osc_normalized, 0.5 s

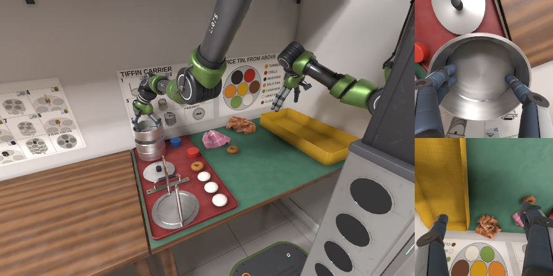R 417 -202 243, 18 0 -98, -17 99 -3, 126, tips 0 -75 146, 12 74 147, -12 74 147. L 653 413 146, -1 0 -100, 50 87 -1, 87, tips 0 48 148, 12 -56 147, -12 -56 147. Base. Camera -228 466 570, 80 -33 -50, -40 -92 -4

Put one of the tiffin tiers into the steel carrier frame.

[0.000, 0.000, 0.000, 0.000, 0.000, 0.000, -1.00, 0.000, 0.000, 0.000, 0.000, 0.000, 0.000, 0.000, 0.000, 0.000, -0.035, 0.008, 0.148, 0.000, 0.000, 0.000, -1.00, 0.000, 0.000, 0.000, 0.000, -0.010, -0.004, 0.000, -0.009, -0.002, 0.000, 0.000, 0.000]
